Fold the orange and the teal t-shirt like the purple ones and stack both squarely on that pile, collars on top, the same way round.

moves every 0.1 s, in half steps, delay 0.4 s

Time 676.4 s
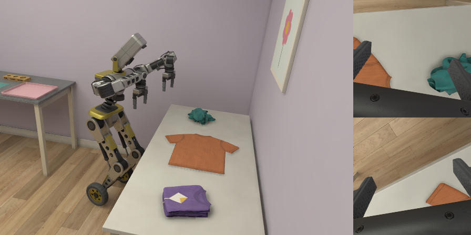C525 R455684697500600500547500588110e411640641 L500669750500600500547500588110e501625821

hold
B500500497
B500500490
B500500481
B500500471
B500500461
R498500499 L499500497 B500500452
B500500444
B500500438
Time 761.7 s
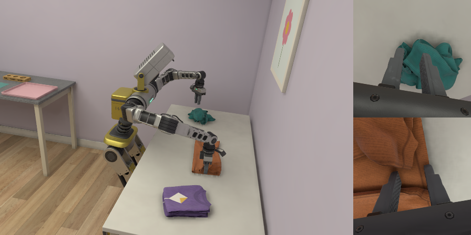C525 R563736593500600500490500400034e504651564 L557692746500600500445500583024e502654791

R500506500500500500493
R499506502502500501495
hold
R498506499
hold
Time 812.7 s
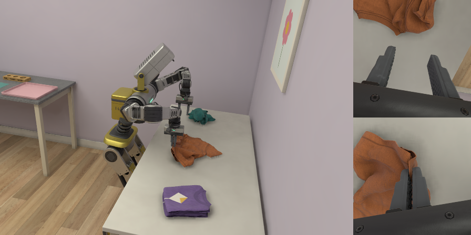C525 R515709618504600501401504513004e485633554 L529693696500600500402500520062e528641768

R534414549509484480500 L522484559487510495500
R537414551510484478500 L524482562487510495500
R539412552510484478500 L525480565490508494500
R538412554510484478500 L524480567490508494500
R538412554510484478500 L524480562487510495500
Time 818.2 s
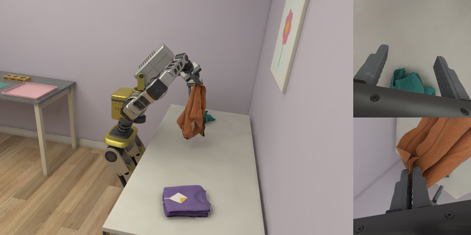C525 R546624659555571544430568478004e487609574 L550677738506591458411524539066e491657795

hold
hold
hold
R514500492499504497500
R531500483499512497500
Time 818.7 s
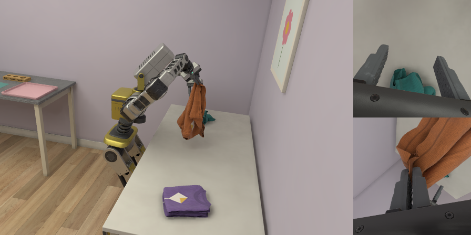C525 R546624659555571544430568478004e487609574 L550677738506591458411524539066e491657795

R550502473498520499500
R566504466497526498500
R576506461495530497500
R581508456495532497500e510488527
R581512456495532497500e514490529
R580514458495532497500
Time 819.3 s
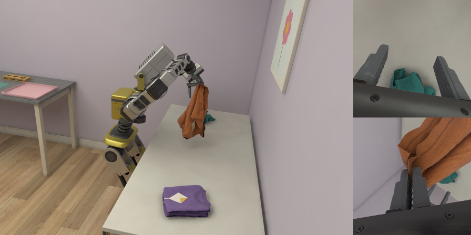C525 R552624656559571539429568483004e487609575 L550677738506591458411524539066e491657795

R579528460494530499500 L500500500
R575540462495528501500
R569548464495524504500
R562552469495522504500
R548544477496518502500
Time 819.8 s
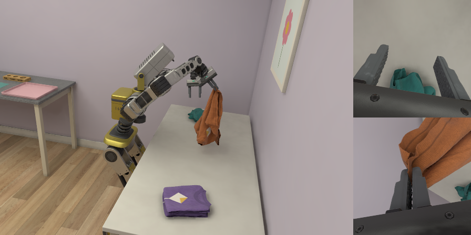C525 R573627645568571516428569501004e492607582 L550677738506591458411524539066e491657795

R531532486497512501500
R508530493500506504500
R489536498500504507500
R472554500500504512500
R460568502500504516500
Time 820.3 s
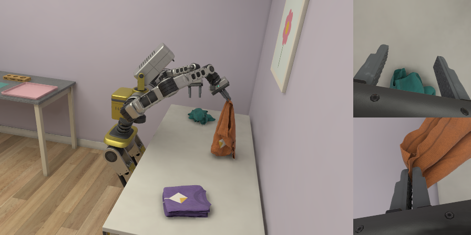C525 R591640636567574498427567513004e501611590 L550677738506591458411524539066e491657795

R452574503501504519500
R450572503501504519500
R445570503500502521500e496504486
R438566503501498522500
R435562504501498522500
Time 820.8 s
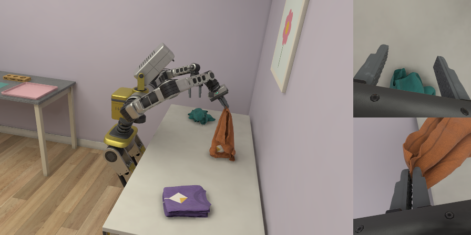C525 R587652635561579495422561517004e502614588 L550677738506591458411524539066e491657795

R432562502500498523500
R431560504499498522500
R429558503500500521500
R430558501500500521500
R430560501501498522500
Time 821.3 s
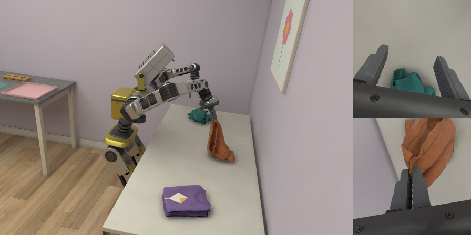C525 R572671636545589495413545518004e502616583 L550677738506591458411524539066e491657795

R430560501501496522500
R432558502502494517500
R435558501503494515500e502512489
R436558500503494515500
R433558500503494515500
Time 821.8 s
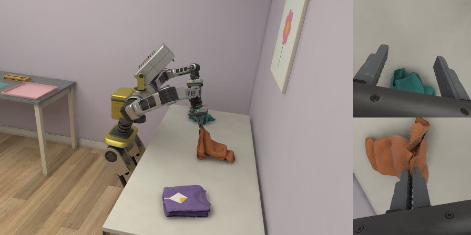C525 R552688637527596495405527516004e502619579 L550677738506591458411524539066e491657795

R433558500503494515500e505512499
R434556499501492514500e501488514
R437554498501494514500e499472530
R450542499502496513500e499474530
R466528499501496510500e501482522
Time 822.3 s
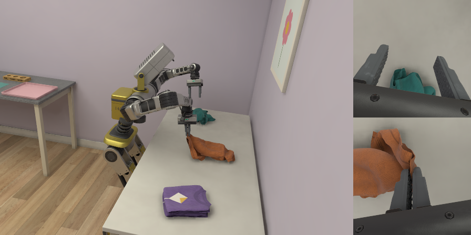C525 R534704637512599498401513511004e502623576 L550677738506591458411524539066e491657795

R482512499
hold
R500500500
hold
hold
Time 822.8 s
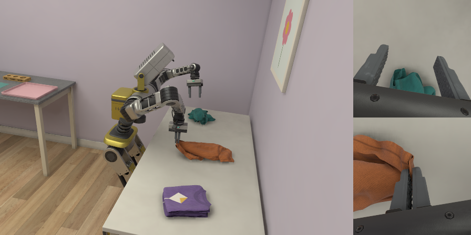C525 R519716637501600500400501506004e503619581 L550677738506591458411524539066e491657795

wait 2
R495512497500492500500
R490524497500482500500
R487534495500472500500
R483538493500468500500
R482540492499466502500
R483540493499468502500
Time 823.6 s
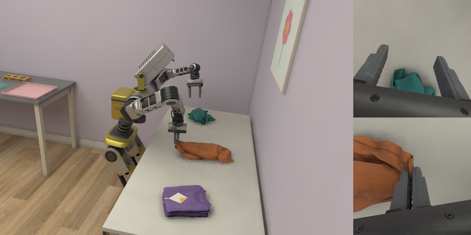C525 R518718637500600500400500504004e503619582 L550677738506591458411524539066e491657795

R487534495500472500500e515530495
R490526494500478500500e510534483
R493516496500486500500e505524487
hold
hold
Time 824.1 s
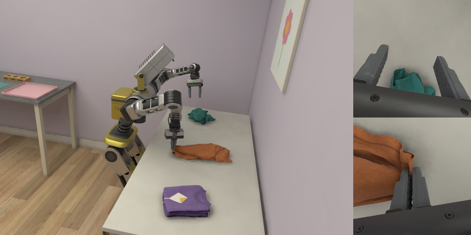C525 R514728635500600500403500476004e507624582 L550677738506591458411524539066e491657795

hold
hold
R500500500500500500540
hold
hold
hold
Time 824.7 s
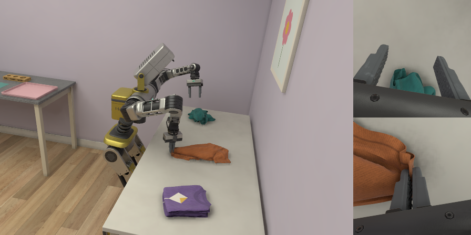C525 R513732634500600500406500465004e509629580 L550677738506591458411524539066e491657795

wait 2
R500498500
R500486500e494504483
R499472497e486506469
R498460492502498501500
R496454486502494501500
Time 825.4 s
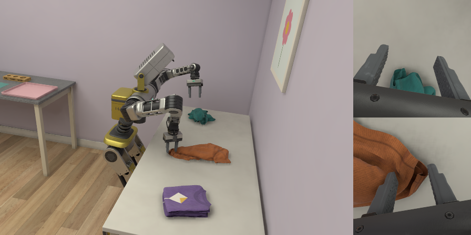C525 R512732634500600500406500465044e509629580 L550677738506591458411524539066e491657795

R496452479500490500500
R495456472500484500500
R492460461500482500500
R490462453500482500500
R487464446499480502500
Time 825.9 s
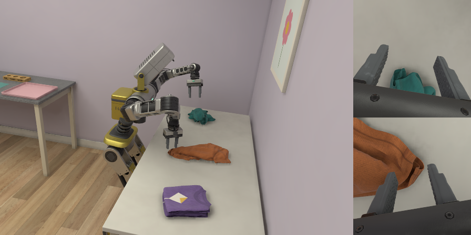C525 R512722632500600501407500462044e503628573 L550677738506591458411524539066e491657795

R485468438499480502500
R483474430500482500500e415546428
R482478423500482500500e407572425
R481484417500482500500e401582436
R480490419497482501500e405574452
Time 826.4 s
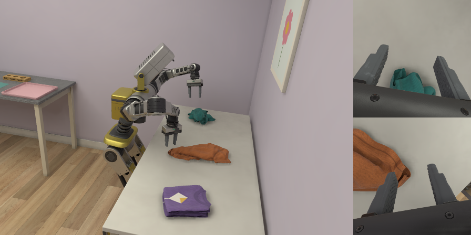C525 R509711620500600501415500447044e488625560 L550677738506591458411524539066e491657795

R483496433497486501500
R491498451498492499500
R496500475500496500500
R498500492
hold
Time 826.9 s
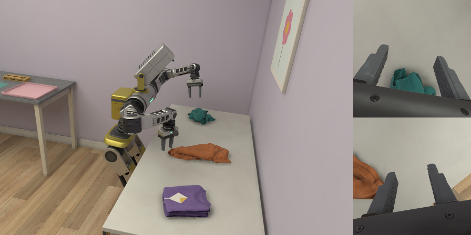C525 R504707599500600501425500433044e462643543 L550676738506591458411525539066e491657795

hold
R501500505498494499483
R503500511498486499500
R505500519500478500500
R505502524500472500500
R506502526500466500500
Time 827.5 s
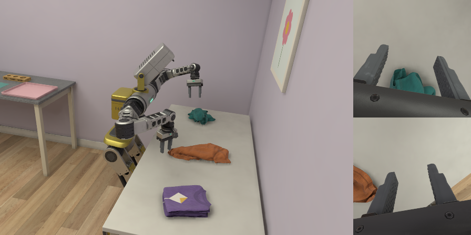C525 R503707594500600501427501431044e454648541 L550677738506591458411524539066e491657795

R505502528500464500500
R506502529500464500500
R505504528500464500500
R505504528500464500500e534480513
R505504528500464500500e535480516
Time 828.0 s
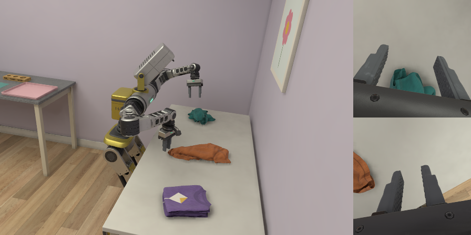C525 R504707599500600500445500417027e461645542 L550677738506591458411524539066e491657795

R506506526502462501500e532482516
R504506525502462501500e530490515
R504506525500464500500
R504506525500464500500
R504508525500464500500
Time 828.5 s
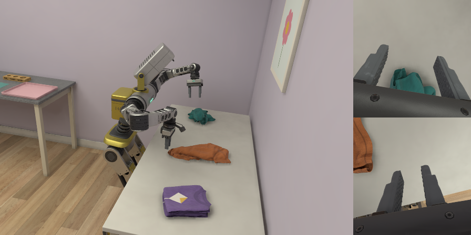C525 R506708607500600499476499403027e471639546 L550677738506591458411524539066e491657795

R504508525500464500500
R505508524500464500500
R505510524500464500500
R505510524501464498500
R505510524500464500500e528494516
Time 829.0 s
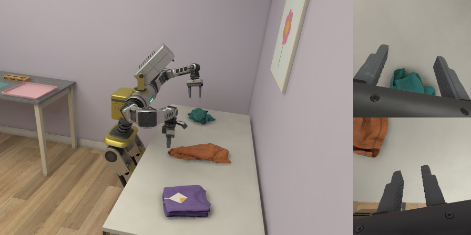C525 R507710614500600500511500401027e480637550 L550677738506591458411524539066e491657795

R503510523500464500500e527494520
R503512523500464500500e527498518
R503512523502464501500
R504512521500464500500
R504512521500464500500
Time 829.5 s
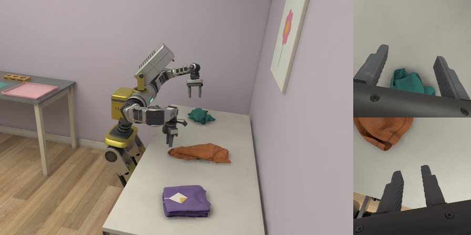C525 R508712621500600499545499411027e488636555 L550677738506591458411524539066e491657795

R503514523500462500500
R502518520500462500500
R502522520500464500500
R502528520500464500500e526510522
R502534520502464501500e526512522
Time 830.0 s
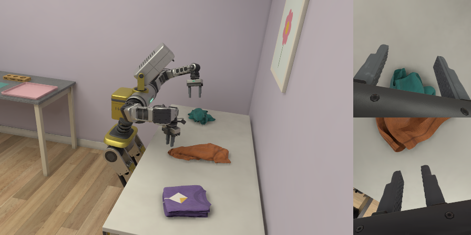C525 R509715627500600499572499431027e496637560 L550677738506591458411524539066e491657795

R502538517500466500500
R501538514500468500500
R502530513500476500500
R502520508500484500500
R500510504500492500500
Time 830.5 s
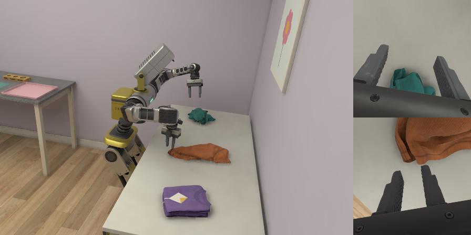C525 R510722632500600499592500461027e503640566 L550677738506591458411524539066e491657795

hold
hold
R495502501
R489506503503500499500
R488510505
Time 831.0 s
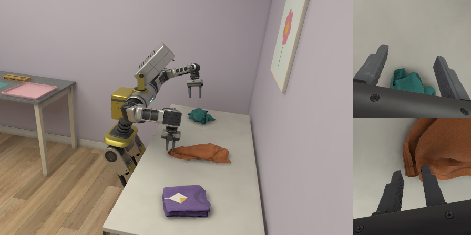C525 R510729635500600499598500480027e508644570 L550677738506591458411524539066e491657795

R491512504
R495512501
R498512499
R500514500
R502516501
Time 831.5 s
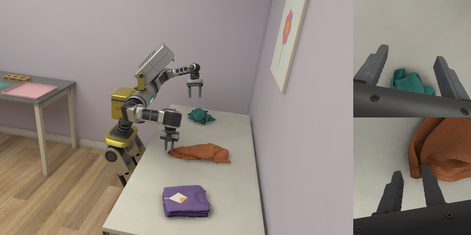C525 R508731636500600500598500480027e508645570 L550677738506591458411524539066e491657795

hold
hold
R500500500
hold
R500500500500500500473
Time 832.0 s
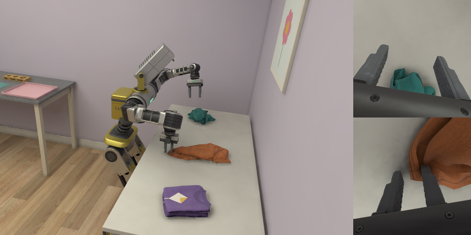C525 R508735636500600500598500480027e509648571 L550677738506591458411524539066e491657795

hold
R503500499
R505500499
hold
R503500499
R504500500
hold
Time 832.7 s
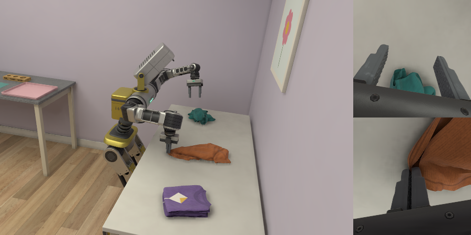C525 R508735636500600500598500480002e509648571 L550677738506591458411524539066e491657795

hold
hold
hold
hold
R496482500
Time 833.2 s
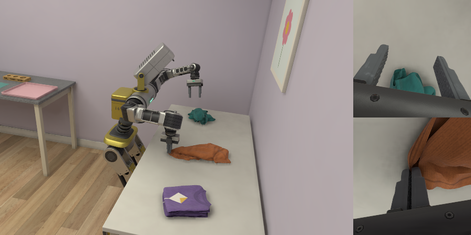C525 R509735636500600500598500480002e509648571 L550677738506591458411524539066e491657795

R490462501
R487450502500498500500
R487448502e486462496
R490452501e486464496
R490458501e487474495
R493474500e492484498
hold
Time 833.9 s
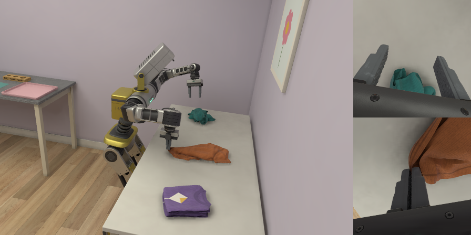C525 R507726636500600500598500480002e508644570 L550677738506591458411524539066e491657795

hold
hold
hold
hold
R506486501
R513468505502500497500
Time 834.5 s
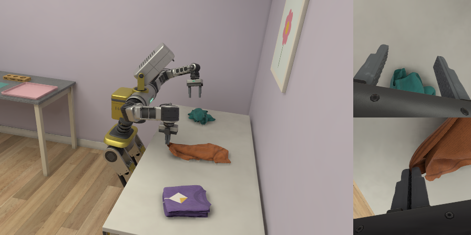C525 R505719636500600500598500480002e505638569 L550677738506591458411524539066e491657795

R521448508503500495500
R528434507502500492500
R533420510503500490500
R539410513503500490500e475458499
R539406513503500490500e475458504
R539406513503500490500e479462504
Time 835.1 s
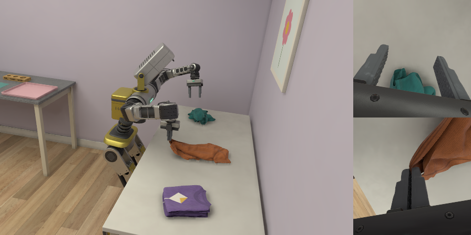C525 R509711637503600501598497480002e503635568 L550677738506591458411524539066e491657795

R539406513504500489500
R539408516504500489500
R539408516504500489500
R539406516505500487500
R538406518510498483500e482474511
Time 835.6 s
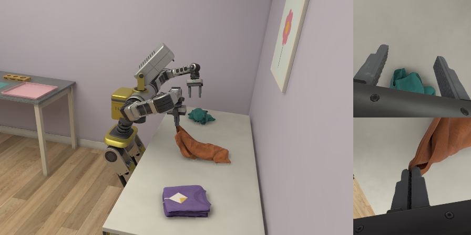C525 R519686640512599505597489480002e496624568 L550676738506591458411524539066e491657795

R539406520514496480500e482476508
R541406521515494478500
R541406521515494478500
R540404523515496478500
R538404522516496477500
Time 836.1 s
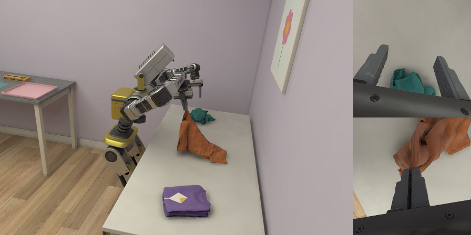C525 R530660645525596512595477480002e493617571 L550677738506591458411524539066e491657795

R538404522516496477500
R538406522515496478500e494478522
R535412523514496480500
R529424521511496481500
R523442516508498486500
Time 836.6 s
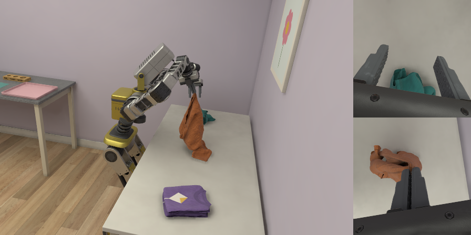C525 R541634651543586526590461480002e491612574 L550677738506591458411524539066e491657795

R517460510508498491500
R509480505
R502494501501500498500
hold
hold
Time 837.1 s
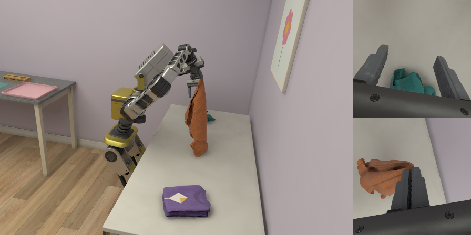C525 R549613656555576536584450478002e491608580 L550677738506591458411524539066e491657795

hold
hold
hold
hold
hold
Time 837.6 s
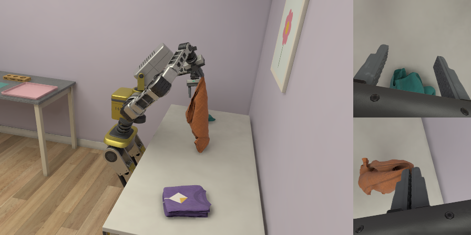C525 R549612656555575537583449478002e491607581 L550677738506591458411524539066e491657795

hold
hold
hold
hold
hold
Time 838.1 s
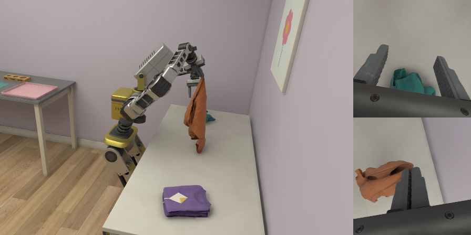C525 R549612656555575537583449478002e491607581 L550677738506591458411524539066e491657795

hold
hold
hold
hold
hold
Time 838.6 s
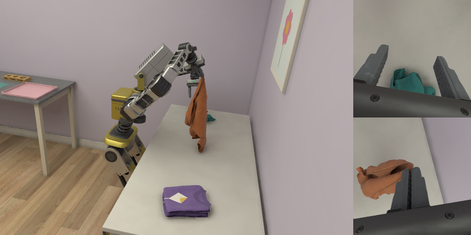C525 R549612656555575537583449478002e491607581 L550677738506591458411524539066e491657795

hold
hold
hold
hold
hold
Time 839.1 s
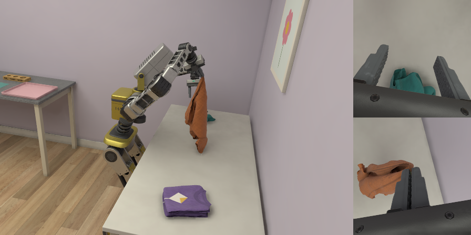C525 R549612656555575537583449478002e491607581 L550677738506591458411524539066e491657795

hold
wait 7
R510500499497498498500
R522500499491494495500
R537502500486490492500
R547504499484486488500
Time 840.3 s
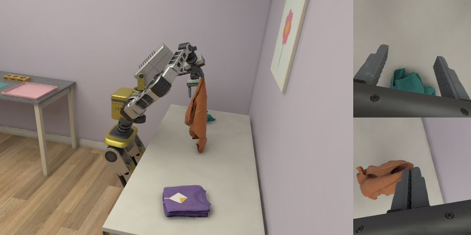C525 R549612656555575537583449478002e491607581 L550677738506591458411524539066e491657795

R555506497480484486500
R560506496476482486500
R564510498476482486500
R564514498476482486500
R560518496476482489500
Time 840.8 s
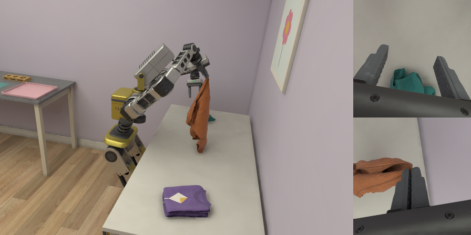C525 R558612656557575533581442491002e494608584 L550677738506591458411524539066e491657795

R559526495476482493500
R557548494474484497500
R554568494475484499500
R550576494477486503500
R542576494480488502500
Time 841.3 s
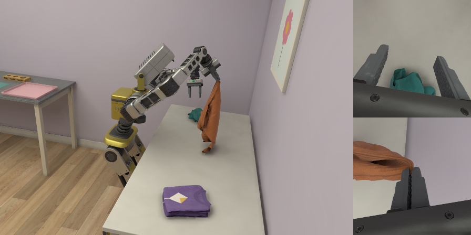C525 R575616655560575526573435519002e501611592 L550677738506591458411524539066e491657795

R533562496486490501500
R520546498490492501500
R504536498494496503500e504506498
R488540500496500507500
R471552502497500510500
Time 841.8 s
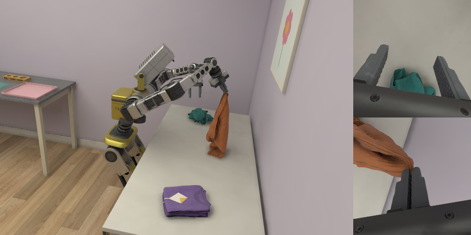C525 R588635653556581518570442542002e509618597 L550677738506591458411524539066e491657795

R460570502496500514500
R452576503495500516500
R447574504495500516500
R444570505495502516500
R440566504494502518500
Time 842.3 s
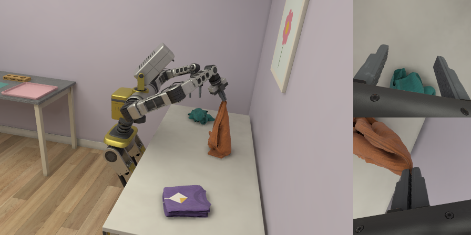C525 R586648653551585515572449547002e511621595 L550677738506591458411524539066e491657795

R434564506493502517500
R432562507494502515500
R430560506495502516500e500502493
R430558506494502518500
R430558506494502518500
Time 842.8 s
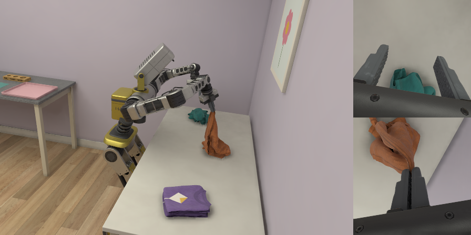C525 R571667654538592510579462548002e511625589 L550677738506591458411524539066e491657795

R430560506495502516500
R431560504496504514500
R433560505496506514500
R433560505496504514500
R433560505498504515500
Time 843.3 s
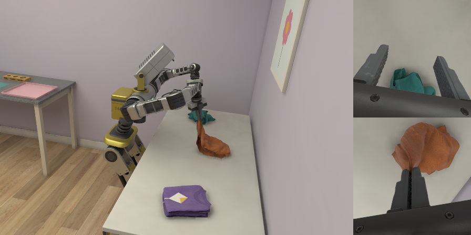C525 R551684656524597505585476548002e511627587 L550677738506591458411524539066e491657795

R432558502499506513500
R432558502499506513500e509518508
R432558502499506513500e510516510
R435556501499504513500
R449544501498504511500
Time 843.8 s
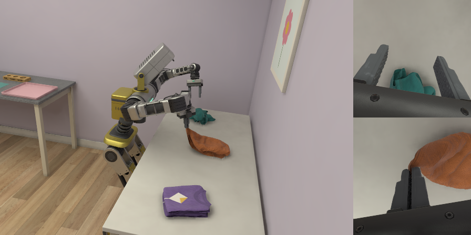C525 R533700658512599501589489544002e514631587 L550677738506591458411524539066e491657795

R465530501499502506500
R484514500500502504500
hold
R500500500
hold
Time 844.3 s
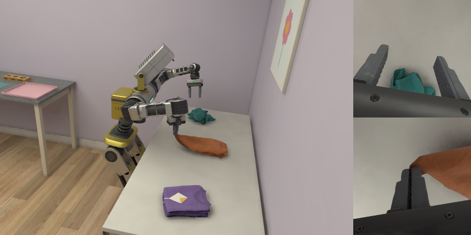C525 R516714658501600500592499540002e516637590 L550677738506591458411524539066e491657795

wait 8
R500498500
R501494498501496498500
R504490498499494497500
R506486497500492496500
R507482495500490496500
R509478492500486496500
